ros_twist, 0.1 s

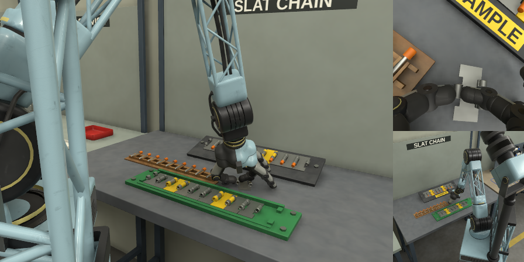R 422 -497 12, 44 -26 -86, -19 -96 19, 5, tips 0 -16 158, 30 97 175, 0 13 160, -30 99 175. Camera -375 -205 394, 95 -19 -26, -19 -98 2

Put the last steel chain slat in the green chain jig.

twist: {linear: {x: 0.000, y: 0.000, z: 0.000}, angular: {x: 0.00, y: 0.00, z: 0.00}}
gripper: {position: 0.000}
thumb: {thumb_x: 0.000, thumb_y: 0.000, thumb_z: 0.000}
index: {index_x: 0.000, index_y: 0.000, index_z: 0.000}
middle: {middle_x: 0.000, middle_y: 0.000, middle_z: 0.000}
ring: {ring_x: 0.000, ring_y: -0.018, ring_z: 0.001}
